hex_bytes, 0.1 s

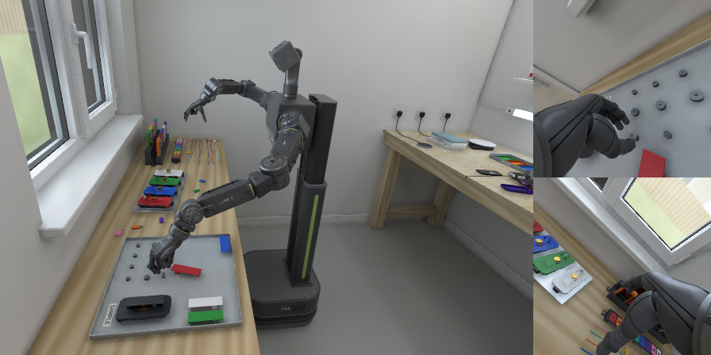R -341 442 1634, 0 100 1, -99 0 -17, 81, tips 13 -11 103, 20 90 104, 5 89 105, -8 34 55, -18 33 50. L -266 680 765, 0 100 0, 77 0 64, 22, tips 12 -22 104, 20 -56 106, 5 -56 105, -8 -34 55, -18 -32 49. Base. Camera 1525, 3 42 91, 100 -8 0

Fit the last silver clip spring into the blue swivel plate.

8008008008008008000188008008008008008008008008008008008008008008008007F7824800800800BC1800800800800800800800800800800800800800800800800800800
